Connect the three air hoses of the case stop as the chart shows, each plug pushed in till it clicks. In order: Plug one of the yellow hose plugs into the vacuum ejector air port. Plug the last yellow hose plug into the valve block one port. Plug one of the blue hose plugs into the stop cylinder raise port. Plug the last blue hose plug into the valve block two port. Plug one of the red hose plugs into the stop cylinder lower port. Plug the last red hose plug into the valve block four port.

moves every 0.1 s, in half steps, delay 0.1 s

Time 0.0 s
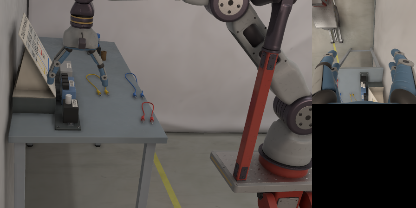C522 R454597522499600500403499476126t518426647i518574647m482574647r482426647e548532532

hold
R499506503
R499518507e498518510
R497536517e496536520
R493548527e494546525
R493552527e494544525
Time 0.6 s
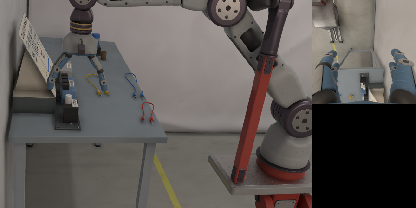C522 R453604525499600500403499476126t518426647i518574647m482574647r482426647e547538536

R494548525e495542522
R496542520e496542520
R497532512e497540517
R497522508e497534512
hold
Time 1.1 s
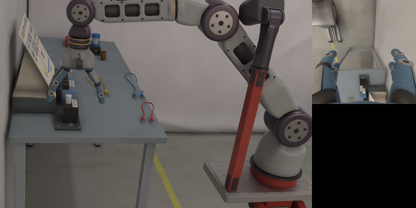C522 R452614530499600499403499476126t518426647i518574647m482574647r482426647e546547540

R500500500
hold
hold
hold
B504500500
B516500500
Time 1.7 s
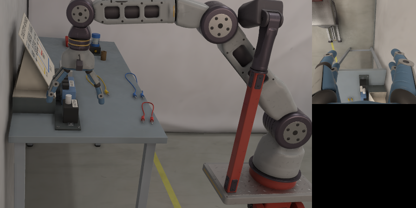C522 R452614530499600500403499476126t518426647i518574647m482574647r482426647e546549541

B532500500
B545500500
B551500500
B548500500
B538500501
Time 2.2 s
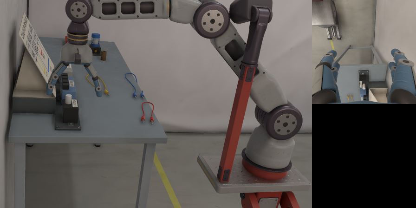C522 R448614547499600500403499476126t518426647i518574647m482574647r482426647e542549558

B522500501
B508500503
B507500513
B516500528
B529499544
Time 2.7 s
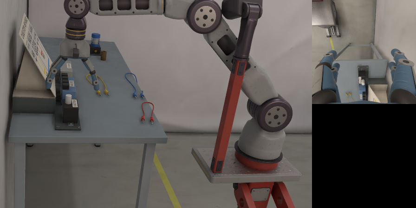C522 R444614556499600499403499475126t518426647i518574647m482574647r482426647e538549568

B538498556
B543497565
B545495570
B545492571
B542490568
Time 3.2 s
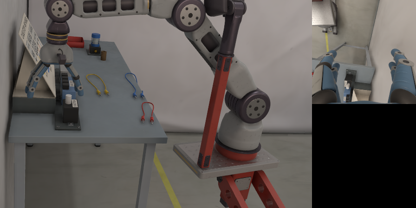C522 R434614535499600499411499455126t518426647i518574647m482574647r482426647e524549566

B536490561
B528490550
B520492537
B512495522
hold
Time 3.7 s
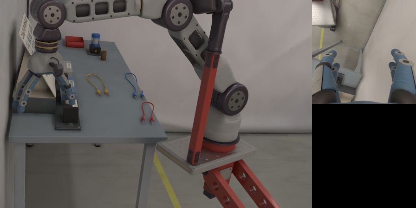C522 R433614512499600499423499437126t518426647i518574647m482574647r482426647e513549562

hold
hold
hold
hold
R501500502t500503500i500498500m500498500r500502500
Rt500506500i500494500m500494500r500506500
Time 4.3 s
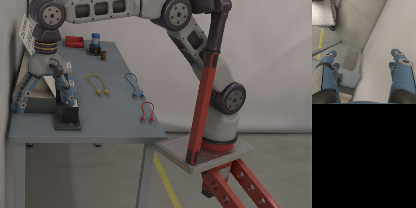C522 R433614511500600499423499436126t518426647i518574647m482574647r482426647e514549562

Rt500509500i500491500m500491500r500509500
Rt500510500i500490500m500490500r500510500
Rt500509500i500490500m500490500r500510500
Rt500507500i500489500m500489500r500511500
Rt500505500i500489500m500489500r500511500
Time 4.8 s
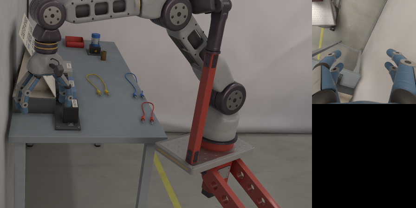C522 R434614512500600499423499436106t518439647i518561647m482561647r482439647e514549563

Rt500505500i500489500m500489500r500511500
Rt500506500i500489500m500489500r500511500
Rt500507500i500489500m500489500r500511500
Rt500508500i500489500m500489500r500511500
Rt500509500i500489500m500489500r500511500
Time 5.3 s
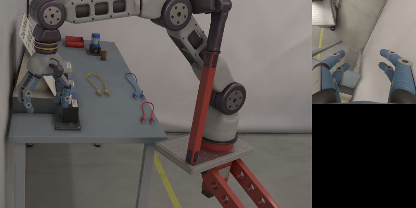C522 R434614512500600499423499436077t518450647i518543647m482543647r482457647e514549562

Rt500509500i500488500m500488500r500511500
Rt500509500i500488500m500488500r500512500
Rt500509500i500488500m500488500r500512500
Rt500509500i500488500m500488500r500512500
Rt500510500i500494500m500494500r500506500
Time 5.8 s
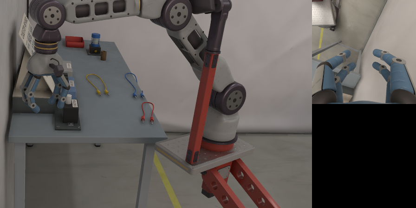C522 R434614512500600499423499436046t518464647i518526647m482526647r482474647e514549562

Rt500511499i500495499m500495499r500505499
Rt500511499
Rt500504499i500492498m500492498r500508498
Rt500515494i500475489m500475489r500526489
Rt500501500i500501500m500501500r500500501
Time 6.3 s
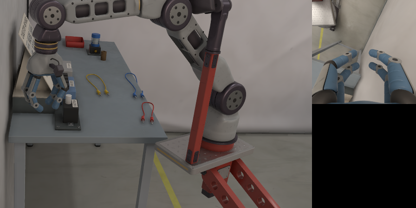C522 R434614512500600499423499436023t518477646i518516646m482516646r482483646e514549562

R495504509t500501501i500501501m500501501r500499501
R485512525t500496503i500514505m500512504r500487504
R472520544500502500500m500507502
R459530565500504500500
R450538582502504499500i500502501r500498501
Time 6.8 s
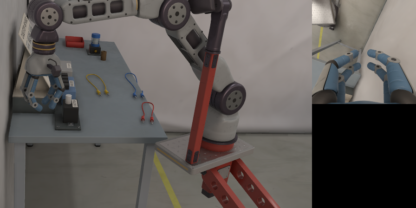C522 R430617517499600499423499437021t518480646i518517646m482517646r482483646e512549565

R446542598502504499500
R451542608500504500500
R462536619500506500500
R477528623
R494520626503504501500
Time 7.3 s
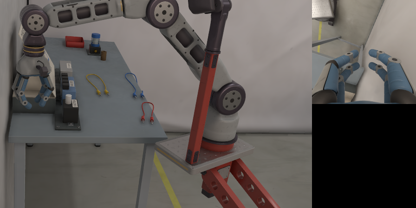C522 R417627544500600500420500440023t518480646i518519647m482519646r482481647e505551576

R510512627503506501500
R519504628501506502500
R522504629500506500500
R523504628502504499500
R523504628502504499500
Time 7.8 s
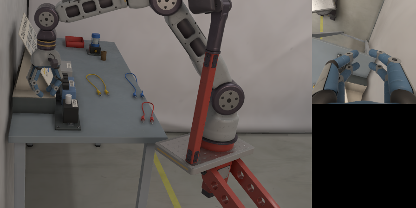C522 R420631582500600500417500445023t518480646i518519647m482519646r482481647e511541595

R523502628503504501500
R523504628503506501500
R523504628
R523504628502504499500
R523504628502506499500
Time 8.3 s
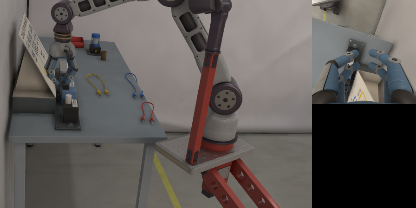C522 R426632617499600501415500448023t518480646i518519647m482519646r482481647e516538609

R523506626500506500500
R523506628500504500500
R523504628503504501500
R523504628503506501500
R521504627502506499500
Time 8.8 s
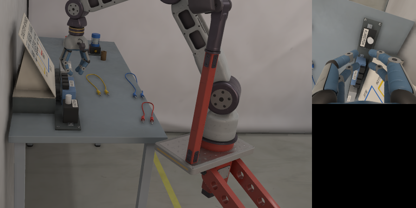C522 R432633648499600501413500451023t518480646i518519647m482519646r482481647e517538621

R522504629502504499500
R523506628503504501500
R523504628503506501500
R523506626502506499500
R523504628502506499500
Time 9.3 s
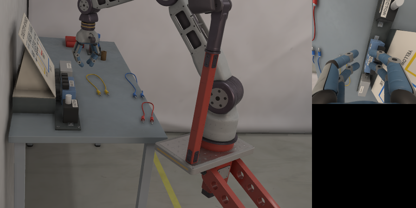C522 R438634683499600502410500456023t518480646i518519647m482519646r482481647e517543637

R522506629
R521506627501504502500
R522506620501506502500
R520504605
R515504586503504501500
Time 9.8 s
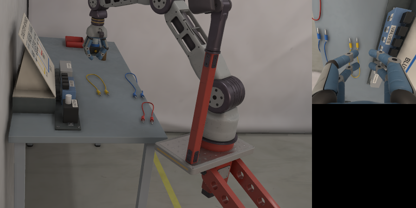C522 R445635720498600503408499460023t518480646i518519647m482519646r482481647e515558658

R510502561
R506500537
R500502515
R502500504
hold
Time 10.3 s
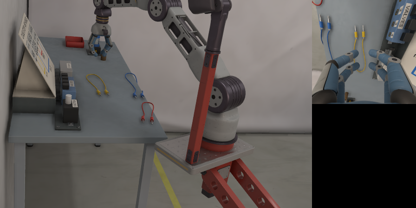C522 R447636731498600503408499462023t518480646i518519647m482519646r482481647e515563663

hold
R498502501
R498512501e496510502
R498526501e497518503
R498540501e497524503
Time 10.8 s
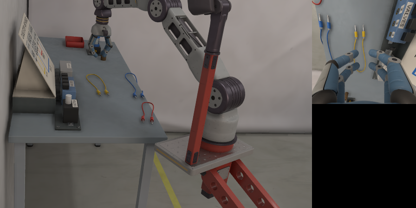C522 R446639732498600504408500462023t518480646i518519647m482519646r482481647e514565664

R498544501e497528503
R498556501e495532504
R500558500e495532504
R502548499e499530503
R502544499e499530503
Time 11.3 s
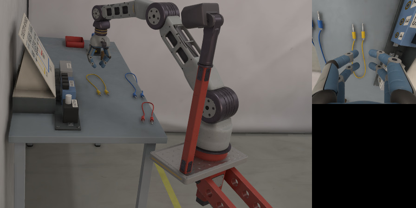C522 R446652732498600504408500462023t518480646i518519647m482519646r482481647e514571665

R500542500e498532501
R500542500e498532501
R501540497e498532501
R501542497e498534501
R502542499e498536501
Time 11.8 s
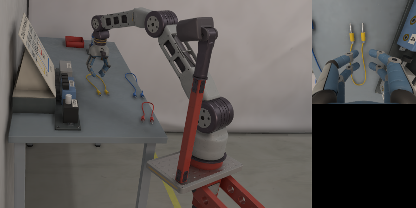C522 R446663732498600504408500462023t518480646i518519647m482519646r482481647e514580665

R502536499e500534500
R502522499e502526499
hold
hold
hold
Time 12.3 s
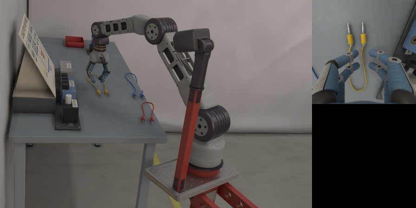C522 R447669731498600504408500462023t518480646i518519647m482519646r482481647e514587665

hold
hold
R505512487499500498500
R511524475497498497500
R513532466497498497500
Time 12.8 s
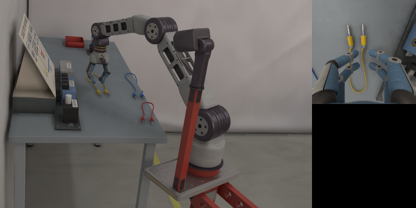C522 R447671730499600503408500461023t518480646i518519647m482519646r482481647e514586664

R514536463495498498500
R511534471
R509532485497498499500
R504528494
R501524497
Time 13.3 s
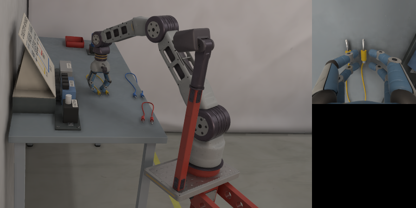C522 R450681723500600500409500460023t518480646i518519647m482519646r482481647e515584662

hold
R500504500
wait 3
Rt500503500i500497500m500497500r500503500
Rt500504500i500495500m500496500r500505500
Rt500504500
Rt500504500i500495500m500496500r500505500
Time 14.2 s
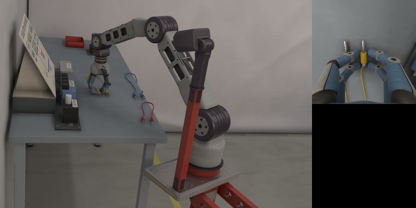C522 R450682723500600500408500460015t518484646i518515646m482516646r482484646e514585663

Rt500504500i500495500m500496500r500505500
Rt500504500m500496500r500505500
Rt500499500i500501500m500496500r500505500
Ri500501500m500496500r500505500
Rm500499501r500505500
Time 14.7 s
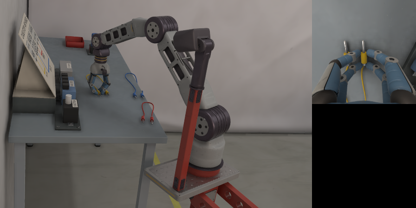C522 R450682723500600500408500460013t518485647i518514647m482512646r482489647e514585663

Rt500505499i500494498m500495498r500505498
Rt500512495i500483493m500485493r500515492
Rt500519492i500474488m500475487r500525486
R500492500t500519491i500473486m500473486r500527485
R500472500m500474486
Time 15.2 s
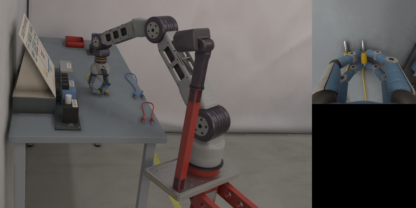C522 R450682723500600500408500460008t518487646i518512646m482510646r482491646e514585663

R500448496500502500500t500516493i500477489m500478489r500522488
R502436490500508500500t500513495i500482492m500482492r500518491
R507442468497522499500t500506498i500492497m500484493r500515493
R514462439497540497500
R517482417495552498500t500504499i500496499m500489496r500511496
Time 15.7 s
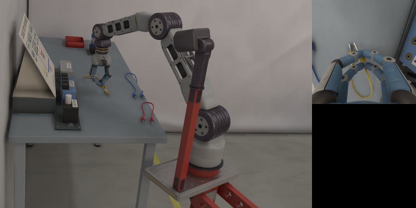C522 R452668715501600499403500475000t518493645i518504643m482509646r482493646e519577656

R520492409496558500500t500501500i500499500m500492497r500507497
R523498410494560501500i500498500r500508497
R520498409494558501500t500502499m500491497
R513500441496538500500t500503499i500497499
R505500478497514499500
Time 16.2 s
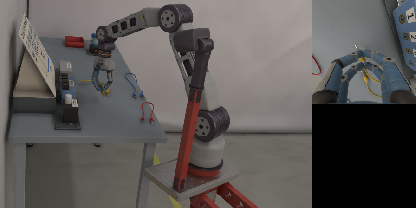C522 R457667694499600494403500522000t518492645i518505645m482509647r482493646e526568645

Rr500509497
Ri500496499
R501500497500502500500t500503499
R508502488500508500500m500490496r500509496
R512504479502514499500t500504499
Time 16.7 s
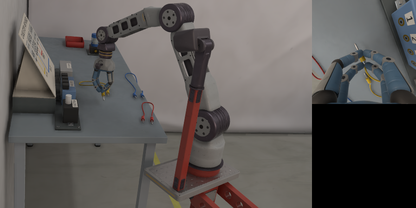C522 R457667692499600494404500526000t518492646i518505645m482510647r482493647e527567644

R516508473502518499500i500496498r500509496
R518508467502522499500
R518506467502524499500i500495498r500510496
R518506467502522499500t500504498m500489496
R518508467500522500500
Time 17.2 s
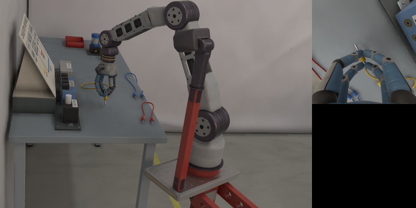C522 R462670684498600496411500546000t518493646i518505645m482510647r482493647e531563638

R520508467500522500500
R518508467502524499500
R518508467502524499500
R518506467502522499500
R520506467502522499500
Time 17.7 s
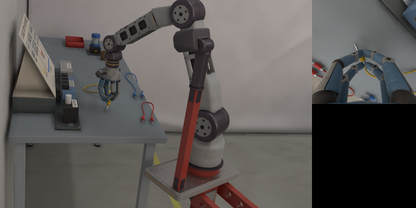C522 R467672676498600497422500562000t518493646i518505645m482509647r482493647e535560634

R520508467502522499500
R520508467499522498500
R518506467499524498500
R518508467502524499500
R518508467502522499500
